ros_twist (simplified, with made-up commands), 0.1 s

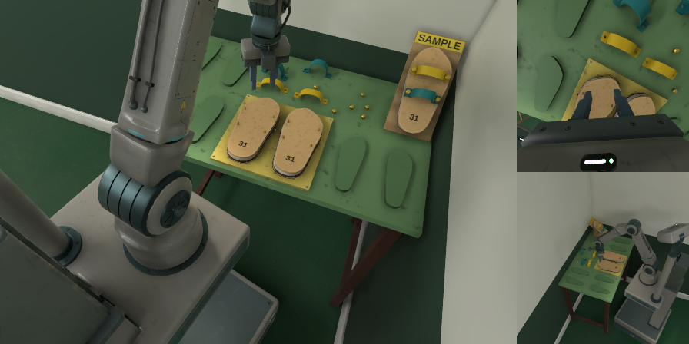R 520 70 98, -1 0 -100, 71 -70 -1, 41. Base. Camera -94 -294 700, 50 29 -82, 55 -84 3

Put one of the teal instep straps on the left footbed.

twist: {linear: {x: 0.137, y: 0.046, z: 0.003}, angular: {x: -0.03, y: 0.05, z: 0.74}}
gripper: {position: 0.041}
cmd_vel: {linear: {x: 0.000, y: 0.000}, angular: {z: 0.00}}
